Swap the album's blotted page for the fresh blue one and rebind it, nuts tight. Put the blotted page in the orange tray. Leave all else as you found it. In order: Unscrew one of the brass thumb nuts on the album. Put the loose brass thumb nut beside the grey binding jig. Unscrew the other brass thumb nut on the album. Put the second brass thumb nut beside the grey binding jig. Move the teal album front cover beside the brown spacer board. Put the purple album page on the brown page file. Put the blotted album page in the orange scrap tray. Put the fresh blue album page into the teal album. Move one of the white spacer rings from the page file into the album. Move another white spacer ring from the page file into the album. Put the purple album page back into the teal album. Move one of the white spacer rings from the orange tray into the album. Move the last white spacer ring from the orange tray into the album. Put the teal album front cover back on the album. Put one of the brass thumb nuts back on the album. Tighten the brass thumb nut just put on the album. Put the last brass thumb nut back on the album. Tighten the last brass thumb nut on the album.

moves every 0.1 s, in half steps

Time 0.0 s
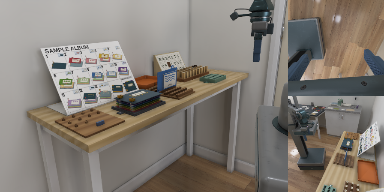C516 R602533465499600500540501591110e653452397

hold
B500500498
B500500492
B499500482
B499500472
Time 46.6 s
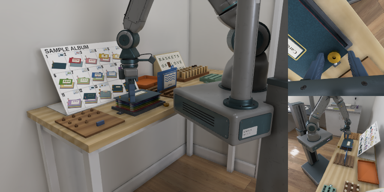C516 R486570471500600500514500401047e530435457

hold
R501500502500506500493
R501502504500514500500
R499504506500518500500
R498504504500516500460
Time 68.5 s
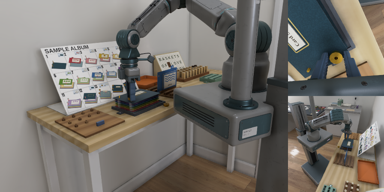C516 R486570471500600499526499403035e544467521

R501500502501628502500e494462470
R500500500499630503500
R500500500499628503500
R500498500498628501500
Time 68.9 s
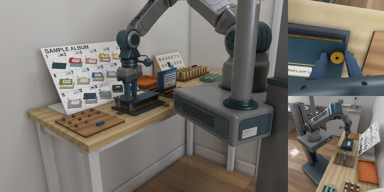C516 R486570471500600500440500420035e543459514

R501498497498628501500e492462464
R500498500498628501500
R502500499499628503500
R500500500501628502500
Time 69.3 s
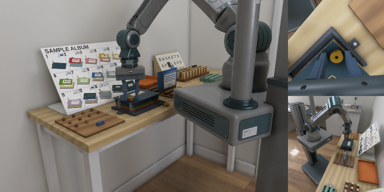C516 R486570471499600500400499496035e541452506

R502500499498628501500e489468456
R500498500498628501500
R501500502498628501500
R500498500500628500500
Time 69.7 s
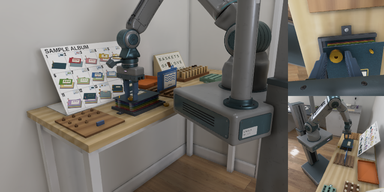C516 R486569472500600500435500576035e539445497

R502500499498628501500
R502500499498628501500e490478454
R502500499500628500500
R500498500500628500500
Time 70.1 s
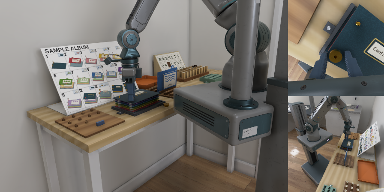C516 R486569472500600500519500598035e537440487

R499500498500628500500
R502500499498628501500
R502500499498628501500
R502498499500628500500e493490459
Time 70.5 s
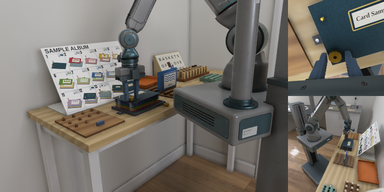C516 R486569472500600499589500546035e535437477

R502500499500626500500
R500500500500610500465
R500500500500528500500
R503500501502438499500
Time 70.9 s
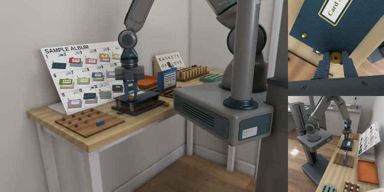C516 R486569472500600500600500502023e533436471

R501498502500384500500
R501498502500372500500e513510550
R501498504502370499500
R501500504502372499500
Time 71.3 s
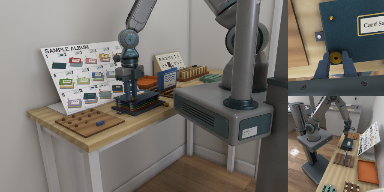C516 R486569472500600500562501579023e535438479

R502500503502372499500
R502500503502372499500e512518552
R502500503502372499500
R501500504502372499500
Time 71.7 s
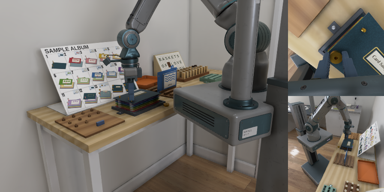C516 R486569471500600499477501597023e538441489

R501500504503372498500
R501500504503372498500e511528551
R501500504502372499500
R501500504502372499500
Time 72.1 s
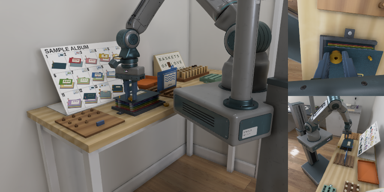C516 R486569471500600499410500543023e540447500

R501500504502372499500
R502500503502372499500e511536548
R502500503502372499500
R502500503502372499500
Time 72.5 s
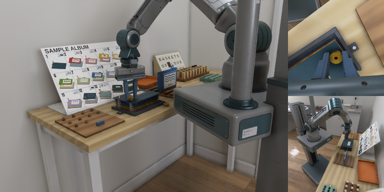C516 R486569471499600499410499456023e542454509

R501500502503372498500e509540540
R501500502503372498500
R501500502502372499500
R501500502501372497500e506538533
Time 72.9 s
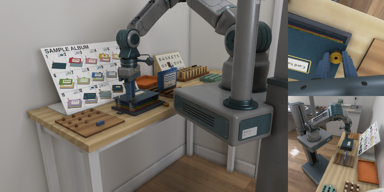C516 R486569471499600500478499402023e544461516

R501496502501372497500
R501494502502380499500e505536525
R501494502502422499500
R501498502502468499500
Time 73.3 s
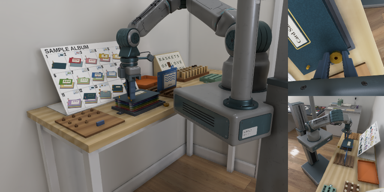C516 R486568471500600500544500410023e545468521

hold
R500500500500500500500
hold
hold
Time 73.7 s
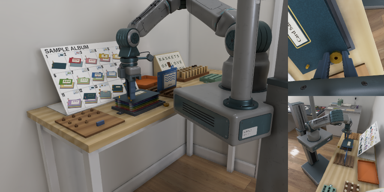C516 R486568471500600500545500411023e545468522

R502490499500506500500
R502482499500516500500
R500478500500538500500
R500478500500564500500
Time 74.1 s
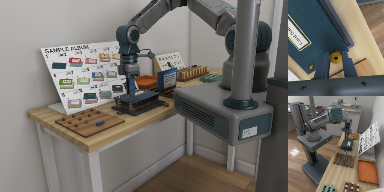C516 R486565471500600500528500404023e546465520

R500478500498590501500
R504478499499608503500e508454470
R514486503499618503500e512452468
R524496503500622500500e512450465
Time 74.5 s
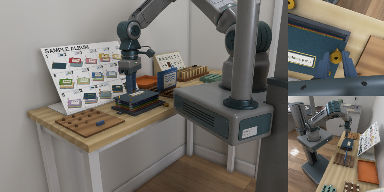C516 R487562472499600500455500411023e548456515

R529500504498622501500e514448461
R531500506498622501500e515448458
R532500507500622500500e514450454
R532502507500622500500e512452450
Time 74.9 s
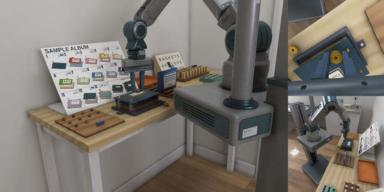C516 R493562473500600500403500476023e551446506

R531502506500622500500e511454449
R531502506499622503500e510456447
R531502506499622503500
R531502506498622501500
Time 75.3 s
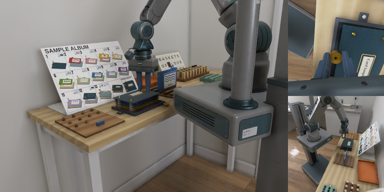C516 R500563474499600500418499558023e552437495

R531500506500622500500
R531502506500622500500
R531502506500622500500
R533502506498622501500
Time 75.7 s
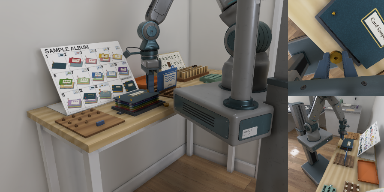C516 R506563475500600500490500600023e553431484

R531504506498618501500
R529510504500612500500
R522528504500592500500
R517548503500570500500
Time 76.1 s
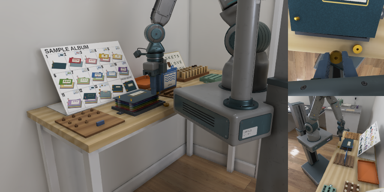C516 R511567476500600500558500581023e551428477

R509570503500540500500
R504582502500518500500
R502568499
R500544500
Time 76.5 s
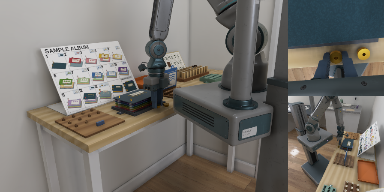C516 R512581476500600500568500573023e536436477

R500518500
hold
R500500500
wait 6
R500500500500500500517
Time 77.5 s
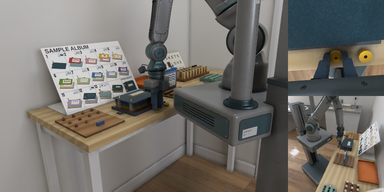C516 R512582476500600500568500573023e533438476

hold
hold
hold
R500494500
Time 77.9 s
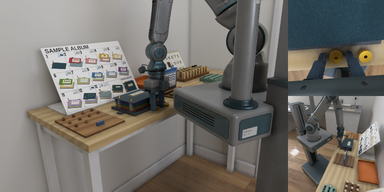C516 R512582476500600500568500573040e533438476

R501480502
R501458502
R503430501500498500500
R503414505503490498493
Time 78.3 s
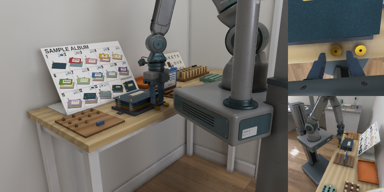C516 R512572477500600500567500574040e542433477

R507418514513476494500
R511436529524462486500
R517452552542452476500
R522462570557452470500e486494456
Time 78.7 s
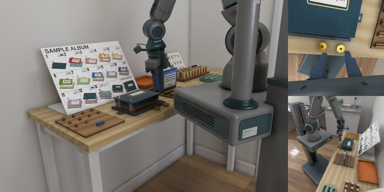C516 R515560484509597522543476587033e552426469

R521468576567460470500e467506462
R521476573572470474500
R521482568574478477500
R519484562577484481500
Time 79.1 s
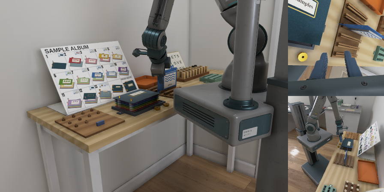C516 R520555499517573567518431570033e543429463

R516486555578488482500
R514490541578492482500
R513494530578496482500
R510494522572498484500
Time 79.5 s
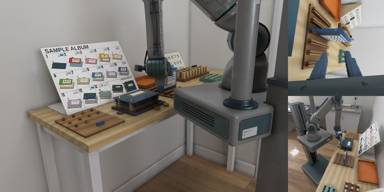C516 R523553507519526595504404526033e518446459

R507496514557498487500
R506496508536498492500
R505498504518500497500
hold
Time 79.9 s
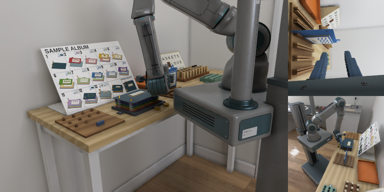C516 R524552509519503598499400503033e504462454

hold
hold
B500500502
B500500511
R500500500 B500500527
